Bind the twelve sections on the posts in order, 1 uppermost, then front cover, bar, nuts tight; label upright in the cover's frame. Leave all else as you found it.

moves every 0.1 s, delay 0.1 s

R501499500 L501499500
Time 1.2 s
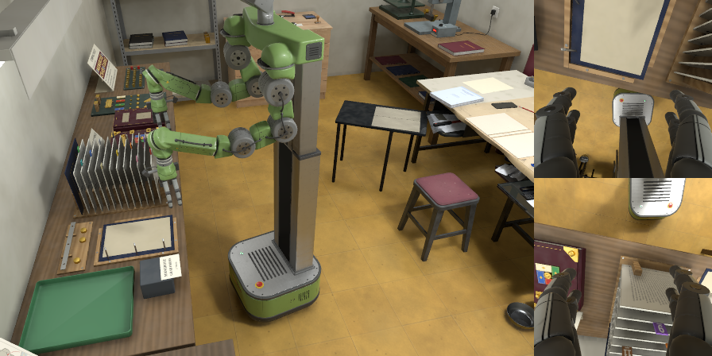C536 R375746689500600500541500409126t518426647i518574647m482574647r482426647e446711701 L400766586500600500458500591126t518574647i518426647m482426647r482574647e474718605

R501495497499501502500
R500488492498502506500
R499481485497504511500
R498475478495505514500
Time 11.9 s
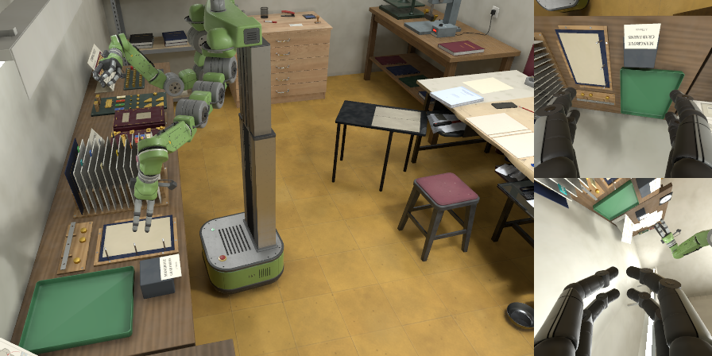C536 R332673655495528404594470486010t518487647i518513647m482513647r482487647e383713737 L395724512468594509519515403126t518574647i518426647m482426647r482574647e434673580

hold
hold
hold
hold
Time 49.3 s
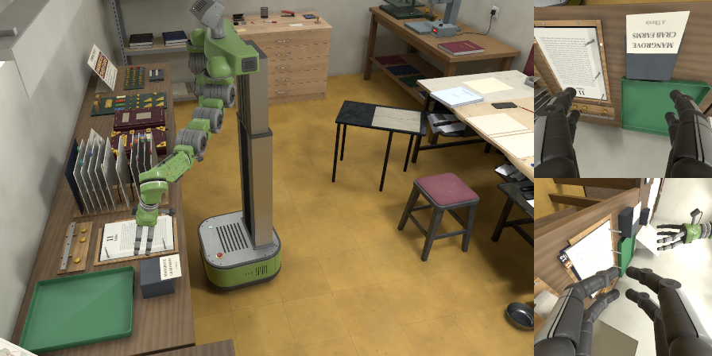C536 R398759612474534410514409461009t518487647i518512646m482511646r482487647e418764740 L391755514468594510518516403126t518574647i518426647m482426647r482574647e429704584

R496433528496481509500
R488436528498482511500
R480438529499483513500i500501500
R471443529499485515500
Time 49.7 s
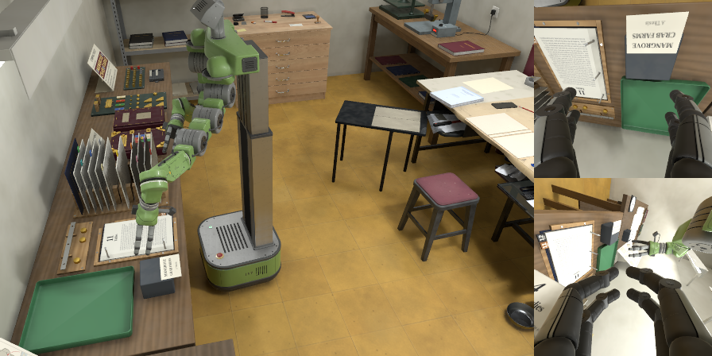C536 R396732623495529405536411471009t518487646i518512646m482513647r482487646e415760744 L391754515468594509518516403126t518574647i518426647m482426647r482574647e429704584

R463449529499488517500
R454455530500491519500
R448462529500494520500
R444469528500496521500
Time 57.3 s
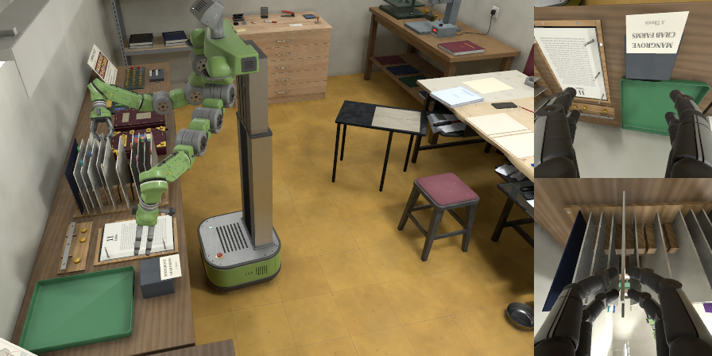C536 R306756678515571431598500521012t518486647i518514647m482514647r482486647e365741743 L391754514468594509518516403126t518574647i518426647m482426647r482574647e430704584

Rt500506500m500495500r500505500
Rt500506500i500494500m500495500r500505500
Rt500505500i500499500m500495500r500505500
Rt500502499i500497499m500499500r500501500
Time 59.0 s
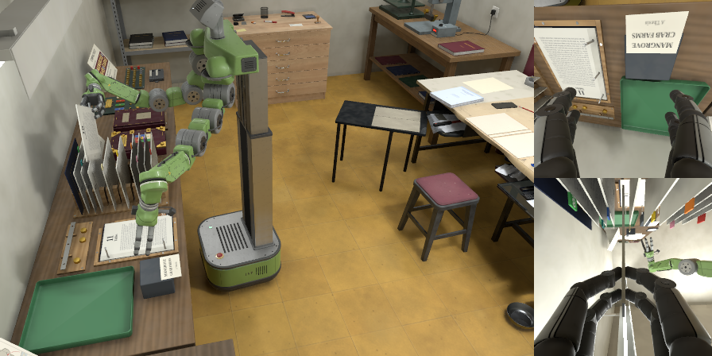C536 R311708658522515404598500522000t518495646i518508646m482507646r482494646e361735740 L391754514468594509518516403126t518574647i518426647m482426647r482574647e430704584

R506450480479501496500
R507452480479501495500
R511454478480502493500
R518458476483502490500
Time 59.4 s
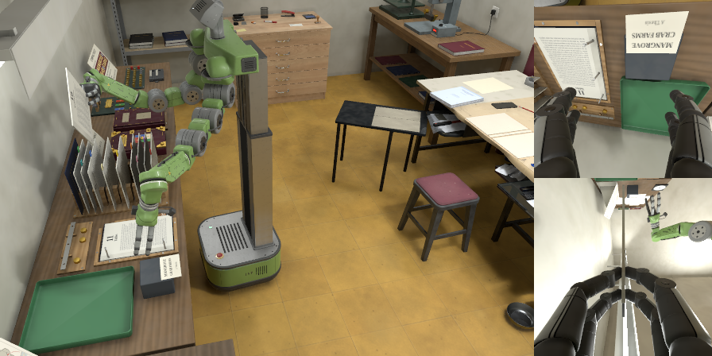C536 R313687648521487403598500521000t518495646i518508646m482507646r482494646e362734735 L391754514468594509518516403126t518574647i518426647m482426647r482574647e430704584

R526471474487504486500
R533484474492506483500
R537498476497506482500
R539504479500506482500
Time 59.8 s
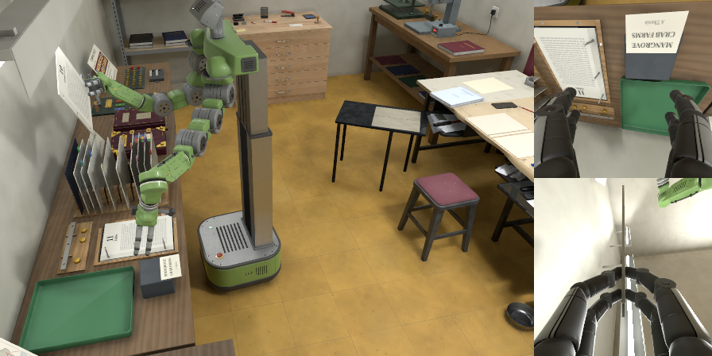C536 R322677638512471405598486517000t518495646i518508646m482507646r482494646e369738730 L391754514468594509518516403126t518574647i518426647m482426647r482574647e430704584

R538509480501506481500
R537510480502506481500
R538510480503505481500t500528481i500458469m500460468
R538509480503505482500
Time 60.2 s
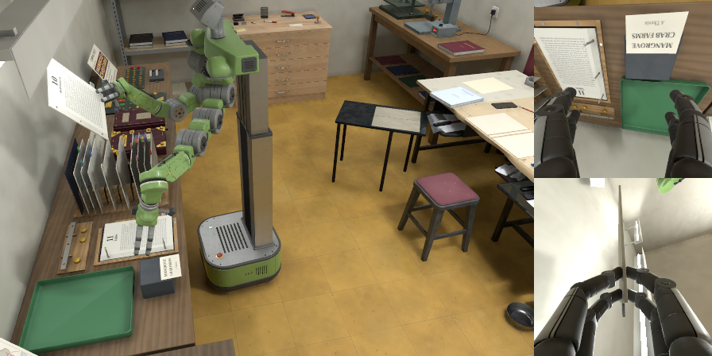C536 R337680628496472404591460508000t518495646i518508646m482507646r482494646e385745729 L391754514468594509518516403126t518574647i518426647m482426647r482574647e429704584

R538510479503506482500
R538510479502506482500t500526483i500457468
R538510480502505482500
R538511480503505482500
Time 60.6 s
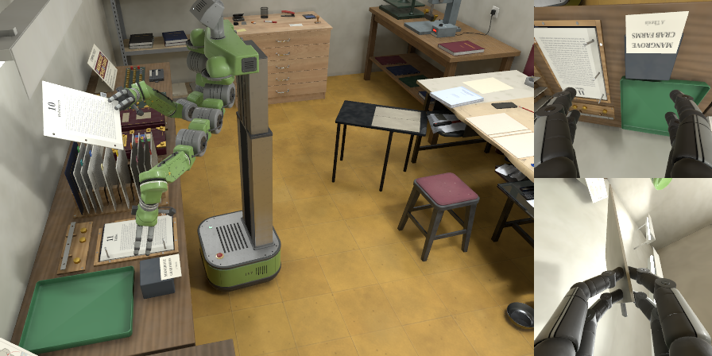C536 R354685617480481404575434498000t518496645i518509647m482507646r482494645e401744730 L391754514468594509518516403126t518574647i518426647m482426647r482574647e429704584

R537513480502506482500
R537517480501506482500i500457467m500459467
R537523479501506482500
R536530479500506482500
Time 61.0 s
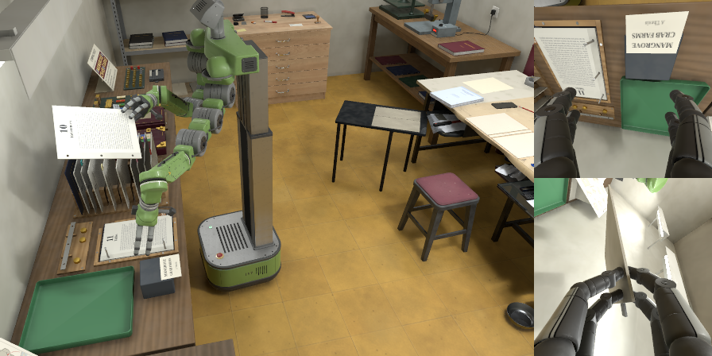C536 R367691609470490405557419491000t518496645i518509647m482507646r482494645e407741729 L391754514468594509518516403126t518574647i518426647m482426647r482574647e429704584

R533537480499506483500
R530542482497505485500
R525547485495505488500
R521550488494505491500
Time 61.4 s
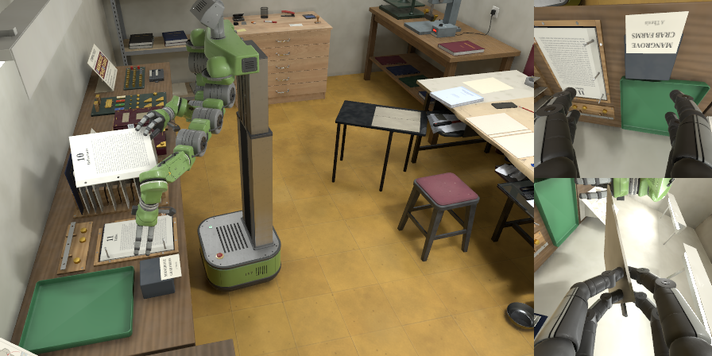C536 R381707600461498408535407487000t518496645i518509647m482507646r482494645e414744726 L391754514468594509518516403126t518574647i518426647m482426647r482574647e429704584

R516553490494504494500
R512553492493503495500
R508555495492503497500t500525484i500457466r500537472
R505555497492504499500
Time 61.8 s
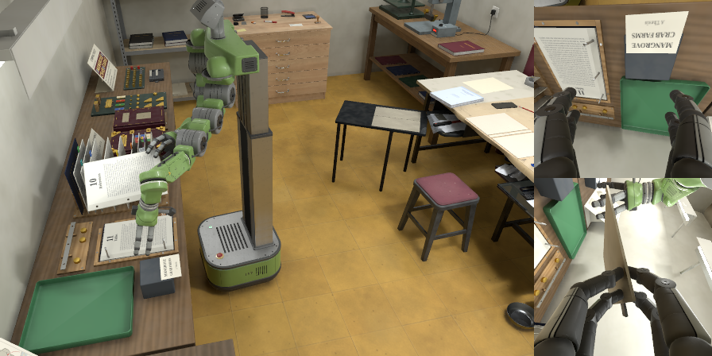C536 R387729595455496411523403493000t518496645i518509647m482508646r482494645e417754725 L391754514468594509518516403126t518574647i518426647m482426647r482574647e429704584

R503556498492504500500
R502556498492503500500
R500556498492503501500
R500556499492503501500
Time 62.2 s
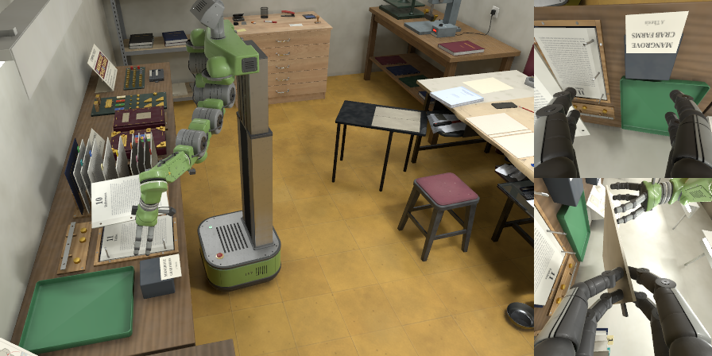C536 R389752593450488414522402501000t518496645i518508647m482508646r482494645e419765724 L391754514468594509518516403126t518574647i518426647m482426647r482574647e429704584

R501552499492503501500
R502545500493502501500m500458466r500537473
R502534500494501501500
R501524501496501501500
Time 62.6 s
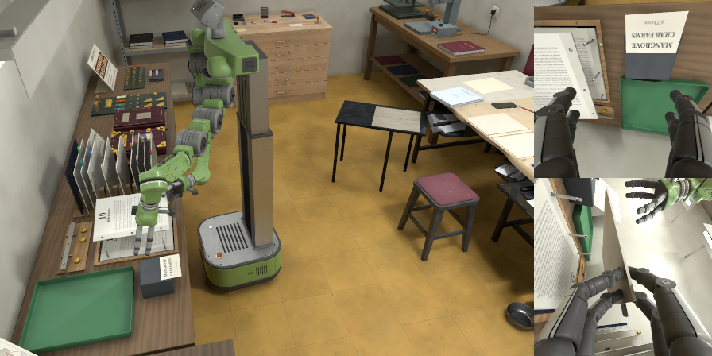C536 R389776592447478418523403511000t518496645i518508647m482508646r482494645e420766716 L391754514468594509518516403126t518574647i518426647m482426647r482574647e429704584

R501511501
Re501500495
R500498502e500503499 Le500494500
Re500501498
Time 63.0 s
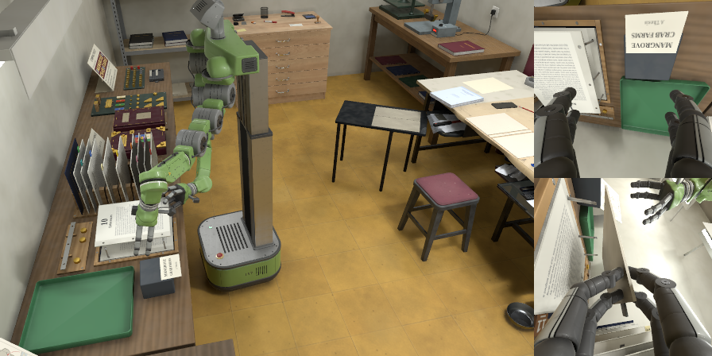C536 R389781592446476419523404513000t518496645i518508647m482508646r482494645e420765714 L391754514468594509518516403126t518574647i518426647m482426647r482574647e429705584

hold
hold
Rt500525485i500456465m500458465
hold
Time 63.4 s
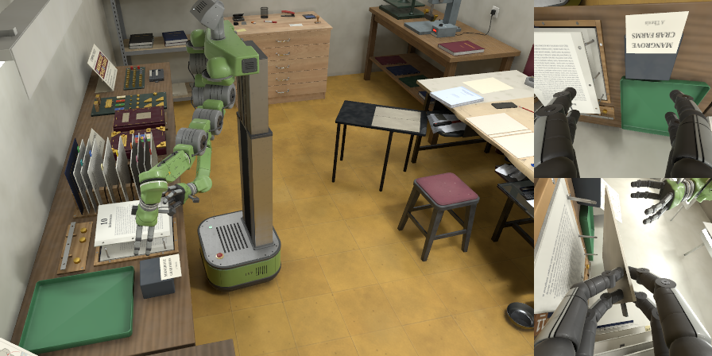C536 R389781592446476419523404513000t518496645i518508647m482508646r482494645e420766714 L391754514468594509518516403126t518574647i518426647m482426647r482574647e429703584

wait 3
R501501503500500500500
R501505503502499500500
R501508502502499501500
R500508502501500501500
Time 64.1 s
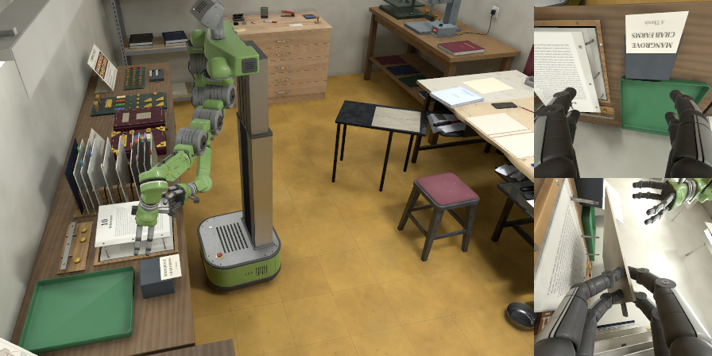C536 R389783592446478419523403511000t518495645i518508647m482508646r482494645e420766715 L391754514468594509518516403126t518574647i518426647m482426647r482574647e429703584

R500509501501500500500t500524485i500456464m500457464r500537474
R501509502501500500500
R500506502504501499500
R501501502506501497500
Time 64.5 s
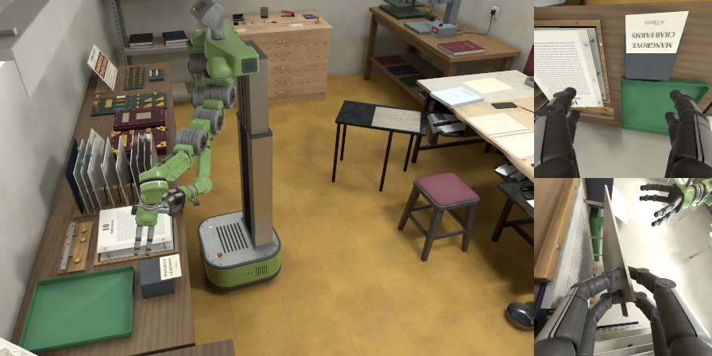C536 R389787592446480418522403509000t518495645i518508647m482508646r482494645e420766713 L391754514468594509518516403126t518574647i518426647m482426647r482574647e429703584

R501498502510502495500
R501498502513502494500
R501500501515503493500
R501502501515503492500
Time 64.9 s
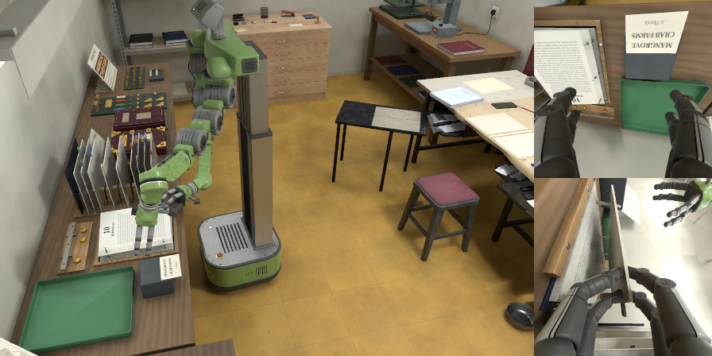C536 R389788592444496417515401495000t518495645i518508647m482507646r482494645e420767717 L391754514468594509518516403126t518574647i518426647m482426647r482574647e429703584

R501505501516503490500
R501508501516503490500
R501511502514503490500r500539472
R501512502511503490500
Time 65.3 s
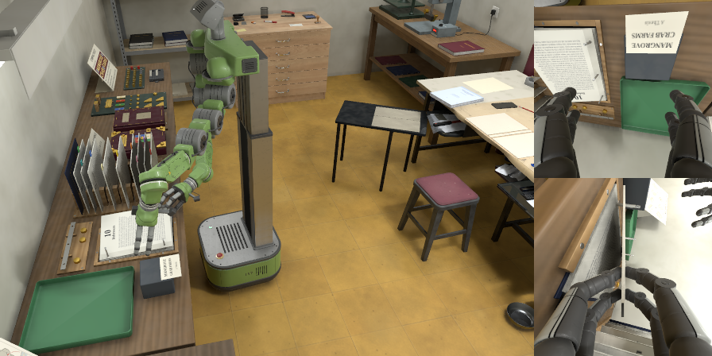C536 R389792591442524422500404471000t518494646i518507646m482506645r482493646e421764717 L391754514468594509518516403126t518574647i518426647m482426647r482574647e429703584

R501510502508503491500
R500507502506502493500t500527484i500459468m500461467r500540471
R500504502
R500501502502501498500t500529483r500541470
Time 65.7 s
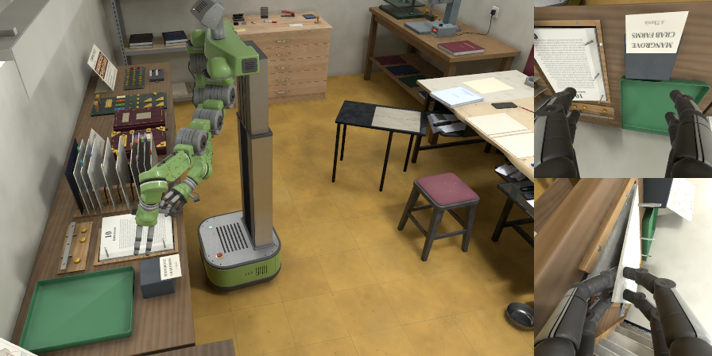C536 R389796592443538427488408462000t518493647i518506645m482505645r482492647e421763715 L391754514468594509518516403126t518574647i518426647m482426647r482574647e429703584

hold
Rt500529482i500460469m500461468r500541469
hold
hold
hold
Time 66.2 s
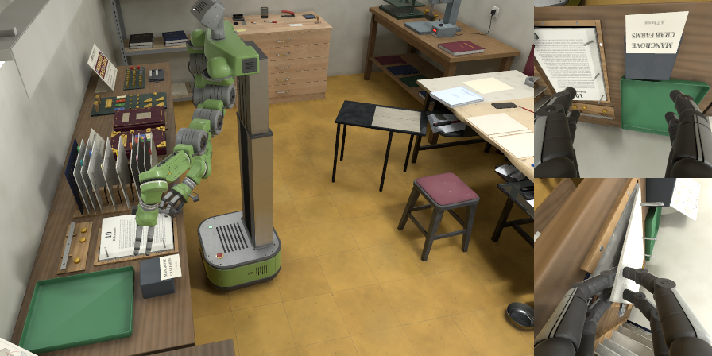C536 R389797592444539427487409461000t518492647i518506645m482505645r482492647e420762714 L391754514468594509518516403126t518574647i518426647m482426647r482574647e429703584

R500500502
hold
Ri500460470r500541468
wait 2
R505498507t500516492i500478488m500478487r500524487
R510494514501500501500t500501500i500499500m500499500r500501500
R515486524501497501500t500499500i500501500m500501500r500499500
R519474532500493502500t500499499i500501499r500499499
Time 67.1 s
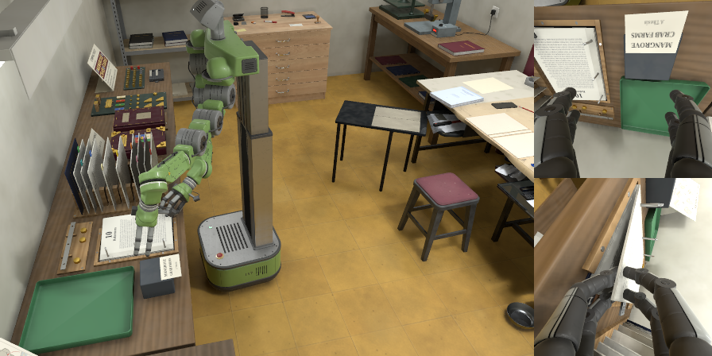C536 R390797593444539427487409461000t518492647i518507646m482506645r482491648e421763716 L391755514468594509518516403126t518574647i518426647m482426647r482574647e429703584

R516454532498488504500t500499499i500501499m500501499r500499499
R510441527497483506500t500496500i500504500m500504500r500496500
R506434524497480506500t500496500i500504501m500505501
R504433523497480506500i500504501m500505502r500498500
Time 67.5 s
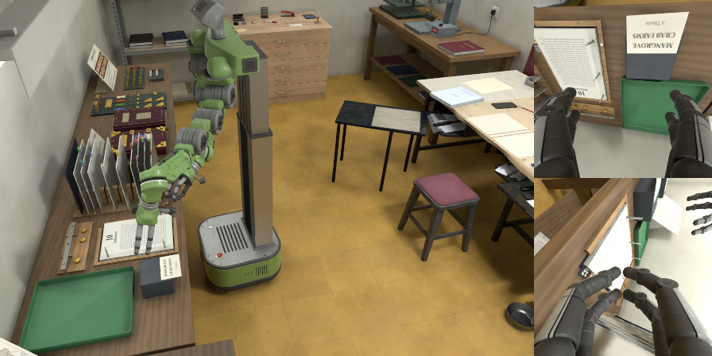C536 R397777606457535417500408461005t518488647i518509645m482508645r482488647e419767736 L391754515468594509518516403126t518574647i518426647m482426647r482574647e429703584

R504431523496479507500
R504430525496479508500
R501430529497480509500m500501500
R497432531498481511500
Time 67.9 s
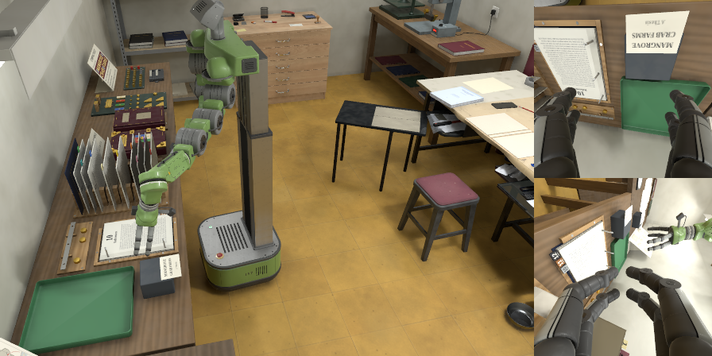C536 R398753614478530407517407466009t518487647i518512646m482512647r482487647e417765744 L391754514468594509518516403126t518574647i518426647m482426647r482574647e429703584

R490435533498482514500
R483438535499484517500
R475442537500486520500
R468447539501489523500
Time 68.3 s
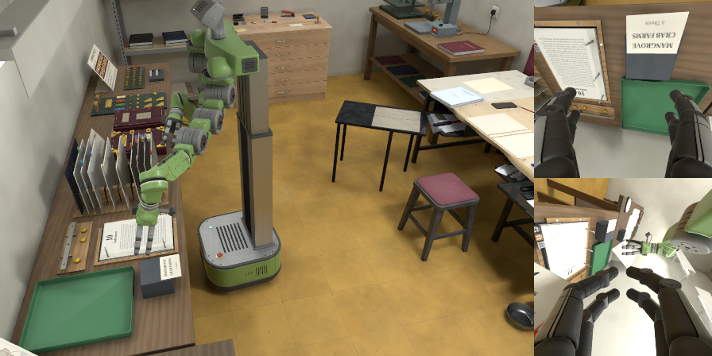C536 R395726628497526403542413475010t518487647i518512646m482512647r482487647e414760745 L391754515468594509518516403126t518574647i518426647m482426647r482574647e429703584

R462454541502492525500
R457461542502495527500
R453466542501497528500
R452472540501499528500
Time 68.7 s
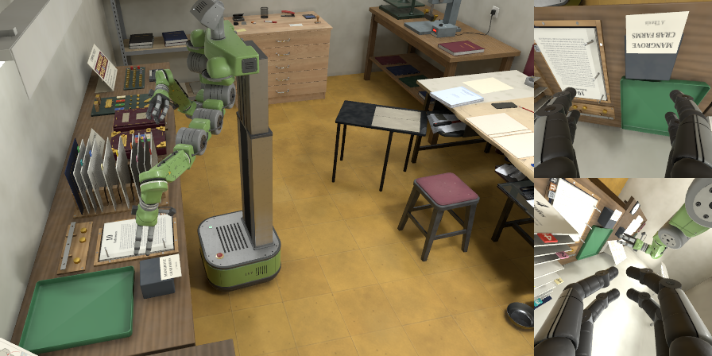C536 R378706646499528404575437481010t518487647i518512646m482513647r482487647e404751742 L391754514468594509518516403126t518574647i518426647m482426647r482574647e429703584

R451476540501500528500
R452480541502499528500
R456490543505497526500
R461503545508494524500
